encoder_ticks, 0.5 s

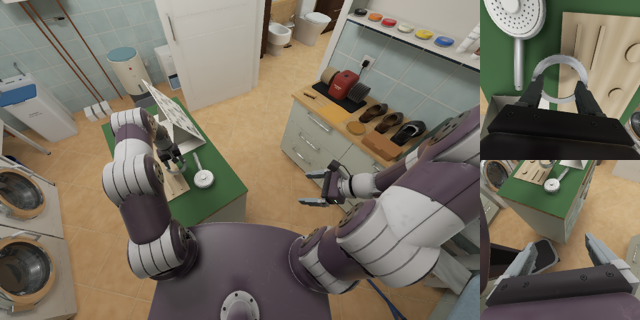R joints 44 5 26 132 55 51 15, 291 -213 292, 27 63 -73, 94 -34 5, 94. L joints 23 50 30 68 1 33 7, 483 367 96, 0 -1 -100, -51 86 0, 61. Torso joints 868. Base. Camera 13 5 871, 55 3 -83, 6 -100 0
2550,2110,2344,3553,2678,2624,2223,94,2310,2611,2386,2825,2055,2419,2131,61,868,0,0,2048

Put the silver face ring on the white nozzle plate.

2550,2111,2344,3553,2678,2624,2223,94,2263,2560,2425,2890,2052,2366,2421,69,868,0,0,2048
